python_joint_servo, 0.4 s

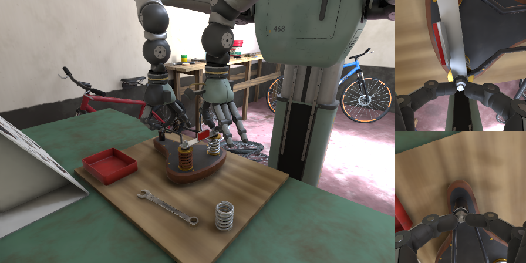R joints 107 50 -124 117 -67 0 -13, 457 -269 88, 1 -1 -100, -98 22 -1, 8, tips 0 -12 128, 23 94 136, 0 13 130, -23 92 137. L joints 111 -7 -118 100 -56 16 -90, 414 -91 119, -1 -1 -100, -29 -96 1, 8, tips 0 14 128, 23 -93 137, 0 -12 130, -23 -95 136. Torso joints 762. Base. Camera 891 248 368, -70 -59 -40, -65 76 0
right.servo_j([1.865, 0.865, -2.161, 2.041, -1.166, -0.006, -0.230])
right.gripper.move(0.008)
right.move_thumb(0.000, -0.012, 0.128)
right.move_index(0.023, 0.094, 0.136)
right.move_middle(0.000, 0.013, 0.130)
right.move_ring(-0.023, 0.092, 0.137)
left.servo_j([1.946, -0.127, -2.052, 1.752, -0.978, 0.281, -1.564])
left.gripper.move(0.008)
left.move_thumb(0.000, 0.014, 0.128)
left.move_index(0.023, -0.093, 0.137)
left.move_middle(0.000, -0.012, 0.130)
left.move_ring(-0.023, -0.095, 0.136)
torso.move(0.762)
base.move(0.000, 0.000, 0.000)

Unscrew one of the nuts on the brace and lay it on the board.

right.servo_j([1.877, 0.860, -2.185, 2.037, -1.148, 0.001, -0.668])
right.gripper.move(0.000)
right.move_thumb(0.000, -0.008, 0.126)
right.move_index(0.023, 0.084, 0.142)
right.move_middle(0.000, 0.004, 0.125)
right.move_ring(-0.023, 0.082, 0.143)
left.servo_j([1.843, -0.088, -1.948, 1.726, -1.124, 0.210, -0.758])
left.gripper.move(0.000)
left.move_thumb(0.000, 0.009, 0.126)
left.move_index(0.023, -0.086, 0.141)
left.move_middle(0.000, -0.002, 0.125)
left.move_ring(-0.023, -0.087, 0.141)
